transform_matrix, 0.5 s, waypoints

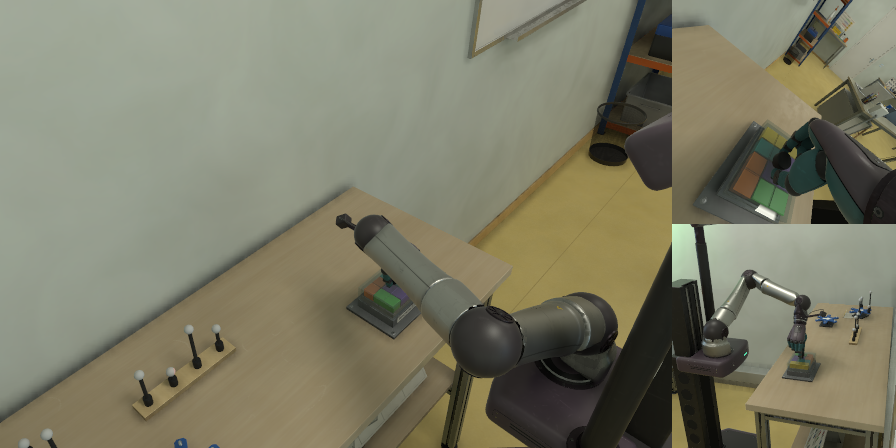R 452 62 85, 2 1 -100, 4 -100 -1, 10, tips 16 29 125, 16 63 126, 7 45 63, -10 43 56, -22 42 51. Base. Camera -112 839 1008, 54 -56 -63, -72 -69 -1
matrix: 0.999 0.036 0.020 0.452 0.036 -0.999 0.013 0.062 0.021 -0.012 -1.000 0.085; gripper: 0.010; thumb: 0.016 0.029 0.125; index: 0.016 0.063 0.126; middle: 0.007 0.045 0.063; ring: -0.010 0.043 0.056; little: -0.022 0.042 0.051
base: 0.000 0.000 0.000

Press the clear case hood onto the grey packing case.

matrix: 0.999 0.036 0.022 0.452 0.036 -0.999 0.016 0.063 0.022 -0.015 -1.000 0.087; gripper: 0.014; thumb: 0.016 0.025 0.125; index: 0.015 0.067 0.126; ring: -0.010 0.043 0.055
